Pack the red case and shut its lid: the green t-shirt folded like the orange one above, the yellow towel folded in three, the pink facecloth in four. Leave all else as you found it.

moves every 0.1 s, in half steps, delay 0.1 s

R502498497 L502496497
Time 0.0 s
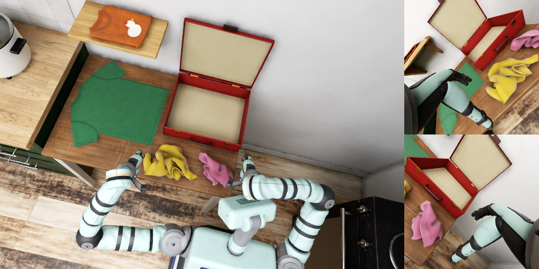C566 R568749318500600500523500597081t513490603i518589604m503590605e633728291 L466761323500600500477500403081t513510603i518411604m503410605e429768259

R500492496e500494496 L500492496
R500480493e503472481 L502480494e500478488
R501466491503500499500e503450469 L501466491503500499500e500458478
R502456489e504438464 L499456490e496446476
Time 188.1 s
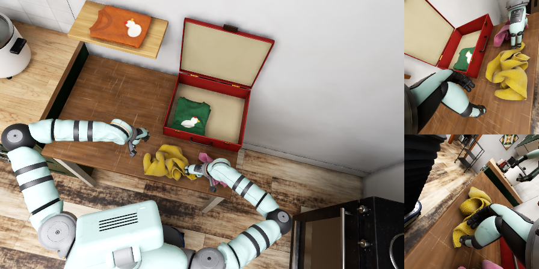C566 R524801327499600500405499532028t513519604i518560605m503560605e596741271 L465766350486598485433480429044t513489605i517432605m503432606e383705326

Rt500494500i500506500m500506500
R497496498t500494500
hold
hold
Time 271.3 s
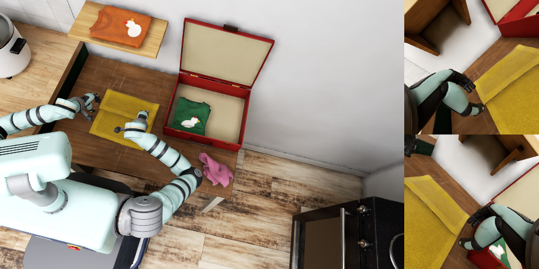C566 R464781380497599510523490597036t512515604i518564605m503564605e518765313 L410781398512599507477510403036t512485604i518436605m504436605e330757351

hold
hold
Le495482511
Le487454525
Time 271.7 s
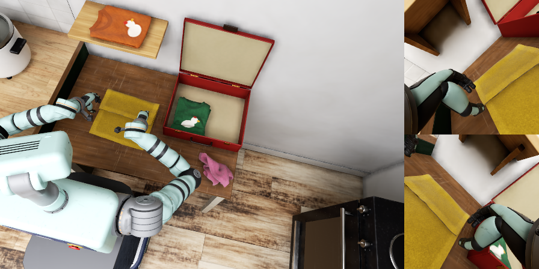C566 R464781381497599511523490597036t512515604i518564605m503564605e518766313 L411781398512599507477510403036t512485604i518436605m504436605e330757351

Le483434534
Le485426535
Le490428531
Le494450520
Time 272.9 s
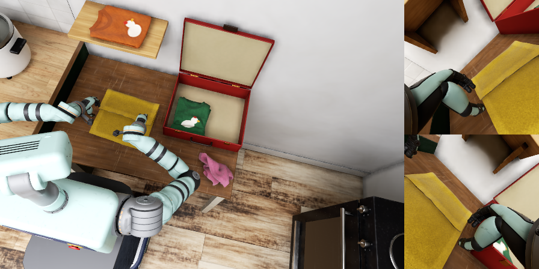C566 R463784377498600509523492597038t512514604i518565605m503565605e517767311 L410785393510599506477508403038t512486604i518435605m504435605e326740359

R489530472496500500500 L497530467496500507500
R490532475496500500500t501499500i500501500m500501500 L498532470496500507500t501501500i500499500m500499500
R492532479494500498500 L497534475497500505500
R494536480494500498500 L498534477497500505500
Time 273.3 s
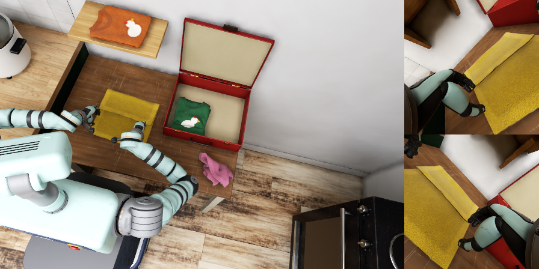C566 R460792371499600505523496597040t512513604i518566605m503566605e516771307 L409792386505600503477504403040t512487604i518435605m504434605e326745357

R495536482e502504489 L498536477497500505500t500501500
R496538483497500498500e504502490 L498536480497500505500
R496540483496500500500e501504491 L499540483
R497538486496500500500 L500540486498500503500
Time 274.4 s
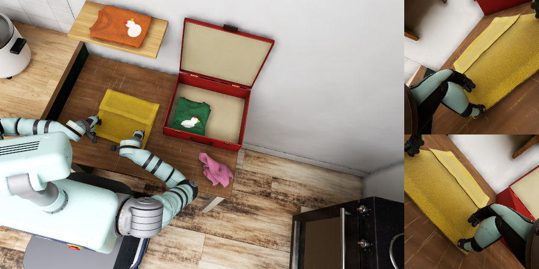C566 R459805366500600500523500597041t513513604i518566605m503566605e516773303 L408806381500600500477500403041t513488604i518434605m504434605e328752354

L501500498
R499500497 L501502498
L499502497
L499502497
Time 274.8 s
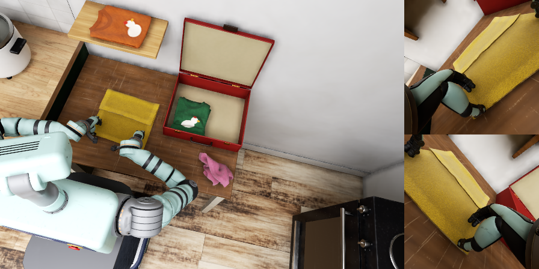C566 R459806366500600500523500597041t513513604i518566605m503566605e516774303 L408807381500600500477500403041t513488604i518434605m504434605e328753353

R500498500 L501502498
R500500500 L501502498
hold
L498500499
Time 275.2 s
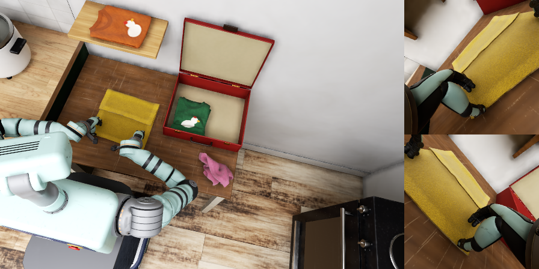C566 R459806366500600500523500597041t513513604i518566605m503566605e516773303 L408808381500600500477500403041t513488604i518434605m504434605e329753353

R499498497 L498502499
R501500498t500503500i499498500m500499500 Lt500496500i499502500m500501500
R502500501t500508499i499495499m500497499 L502500501t501488498i499507499m500504499
R501498503t500501500i500499500m500499500 Lt501479496i499514498m500507499
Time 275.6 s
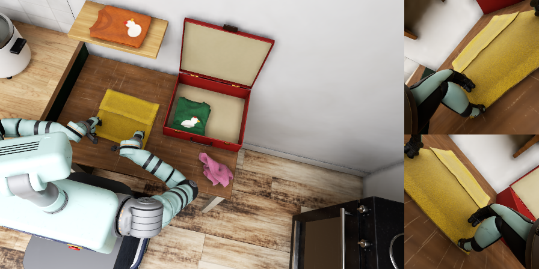C566 R459807366500600500523500597037t513515604i518564605m503565605e516773303 L408808381500600500477500403037t513485604i518436605m504435605e329753353

R501496503t500509499i500494499m500496499 L501500503t503470491i500520495m500511497
R501496503t500500501i500499501m500498501 L501500503t502475491i500518495m500511497
R501498503t500503500i500498500m500499500 L502500501t501486495i500511497m500508499
R502498501t501510498i500493499m500496499 L502500501t500495499i499507499
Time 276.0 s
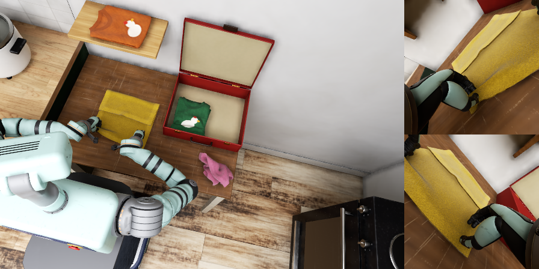C566 R459807367500600500523500597030t513519604i518561605m503562605e516773303 L408809382500600500477500403003t515463599i518449603m504447602e329754353

R502496501t500502500i500497500m500496500 L501500503t499499501i500504500m500502501
R502496504t500502500i500496500m500495500 L502502504t499500501
R502498504t499498501i500499501m500496501 L502502504t499501501i500502500m500501501
R501498503t499501500i500496500m500495500 L501502503t499501501i500502500
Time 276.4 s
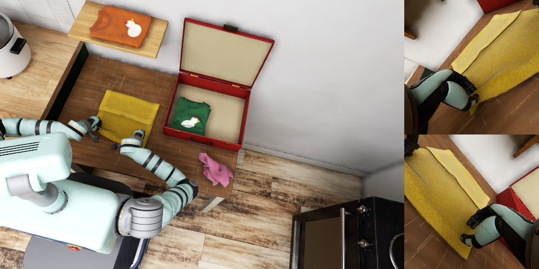C566 R459807368500600500523500597022t513523604i518557605m504558605e516773304 L409809383500600500477500403003t514465601i518451603m504449603e329753353

R501498503t500504499i500497499m500499499 L501502503t499501501i500501500
R501498503t501513497i500492498m500496499 L500502504t500494498i500505498m500502500
R501498503t500502500i500497500m500497500 L500504504t501487495i499509497m500504499
R501498503t500500501 L501502503t502481491i499513494m500506498
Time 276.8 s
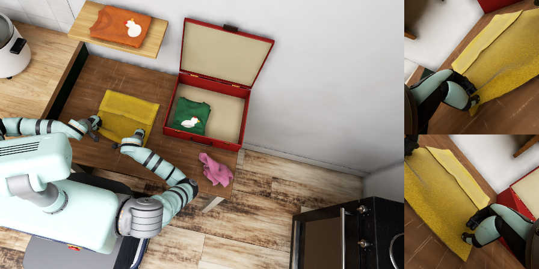C566 R460807369500600500523500597009t513530603i518551604m504554605e516773304 L409809384500600500477500403002t514466601i518452603m504451603e329753354

R502496504t499498502i500499501m500496501 L501502503t502480490i499514494
R502496504i500497500m500496500 L501504503t503479490i500515494m500506498
R501498503t500503500i500496500m500496500 L501502503
R501498503t500504500i500496500m500495500 L501504503
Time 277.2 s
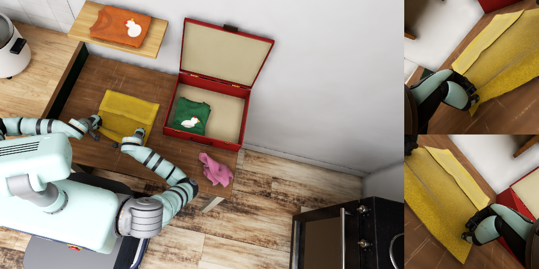C566 R460807370500600500523500597009t513528604i518549605m504550605e516772305 L409809385500600500477500403000t514465602i519452604m503452603e330753354

R501498503t500505500i500496500m500495500 L502504504t502478489i497516493m501507498
R501498503i500496500m500495500
Rt500504500i500496500m500495500
R500498500t500504500i500496500 L500504500i496516493m500506497
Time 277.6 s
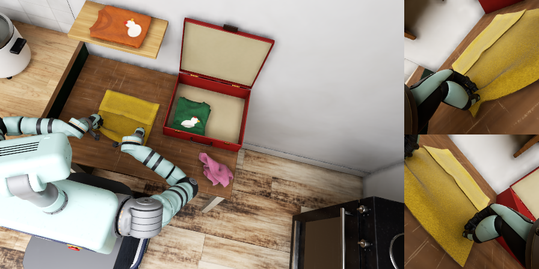C566 R460807371500600500523500597000t513533604i518545605m504544605e516772305 L409808385501600500477500403000t515465602i521453604m504454603e330753354

R500500500t500504499i500498499m500498499 Lt501477488
Rt501514494i499491496m500495497 L498502499m500506497
Rt503524488i498484492m501492495 Li500517492
R499498497t504529484i498481490m501490495
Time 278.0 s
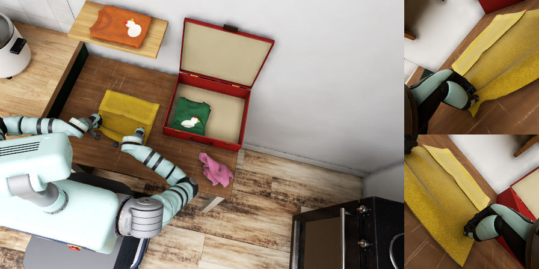C566 R460807371500600500523500597000t512537603i518543605m504541604e516772305 L410808386501600500477500403000t512465602i515453604m504454603e330753354

Ri498481490
Rt504525486 Lm500507497
Rt505523487 L499504497
R500498500
hold
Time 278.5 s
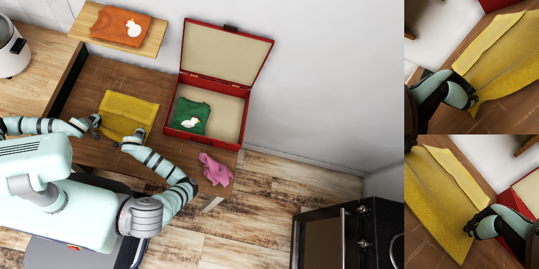C566 R460807371500600500523500597000t511543602i518540604m502539604e516772305 L410808386501600500477500403000t511465602i514452604m503454603e330753354

R499492497t505516491i498488494m502495497
R498488496t502504498i500496499m501499499
R498488496t501488502i501509502m501510502
R499490494t500489502i501507502m500505501
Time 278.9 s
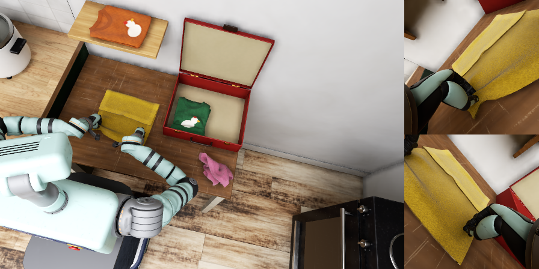C566 R460806370500600500523500597000t512541602i519541605m503540604e516772305 L410808386501600500477500403000t511465602i514452604m503454603e330753354

R498494492t499487501i500509501m500509501
R498496492t500493501i500504500m500503500
R496498491t500492500i499506499m500507500
R496498491t501497501i499502500m500503501
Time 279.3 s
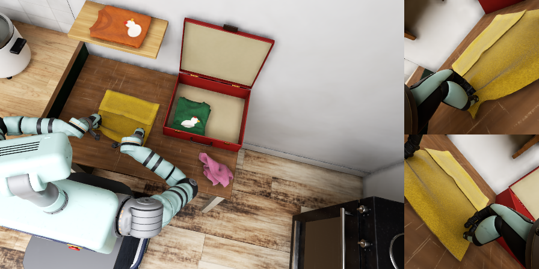C566 R459805369500600500523500597008t511529603i519550606m503549605e515773304 L410808386501600500477500403000t511465602i514452604m503454603e330753354

R498498489t501493500i499507500m500508500
R498498489t501498501i499502500m501503500
R498500492t501493501i499507500m501507500
R497504493t501489501i500510500m500511500
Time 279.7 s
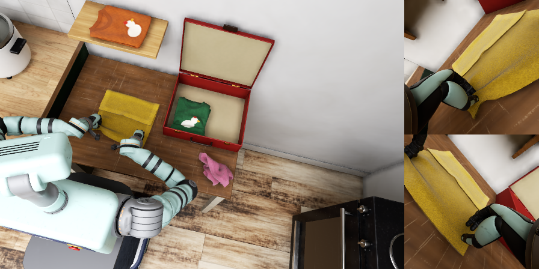C566 R459806367500600500523500597019t512524604i518555606m504555605e515774303 L410808386501600500477500403000t511465602i514452604m503454603e330753354

R499506494t500489500i500511500m500512500
R499504497
R501502498m500504500
Rt500498500
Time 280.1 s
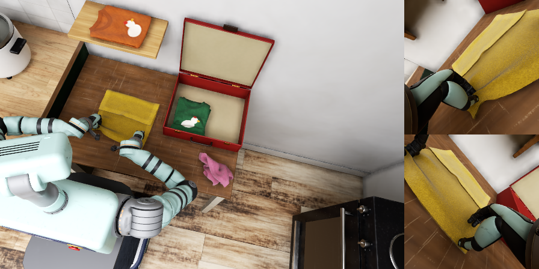C566 R459807366500600500523500597039t512514604i518565606m503566605e515774302 L410808386501600500477500403000t511465602i514452604m503454603e330753354

hold
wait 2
R498500499
hold
R500500500
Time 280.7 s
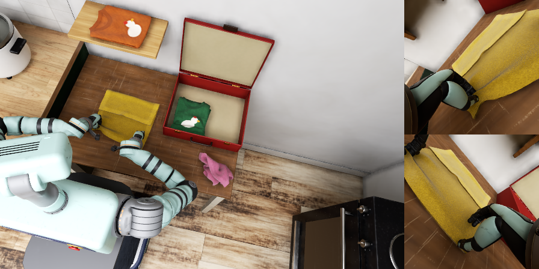C566 R459807366500600500523500597041t512512605i518566606m503566605e515774302 L410808386501600500477500403000t511465602i514452604m503454603e330753354

R501502498
hold
Ri500501500
R500502500
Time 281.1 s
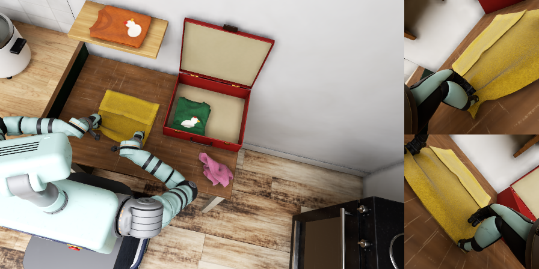C566 R459808366500600500523500597041t512512605i518566606m503566605e515774302 L410808386501600500477500403000t511465602i514452604m503454603e330753354

hold
R501502498i500501499
hold
R498504499
hold
R501502498
Rt501501500i500501501
hold
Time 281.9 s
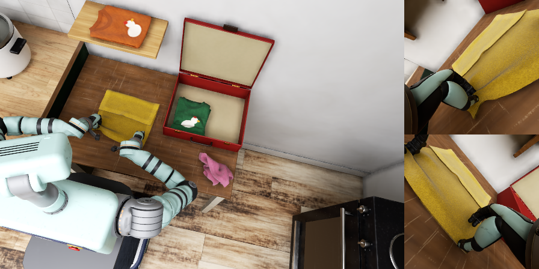C566 R459808366500600500523500597042t512512605i518566605m503566605e515774302 L410808386501600500477500403000t511465602i514452604m503454603e330753354

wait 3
R500504500
hold
Rt501503500i500499500
Rt501512498i500493499m500497499
R501504503t502522496i500486498m500493499
R502504504t503531491i499479495m500489498
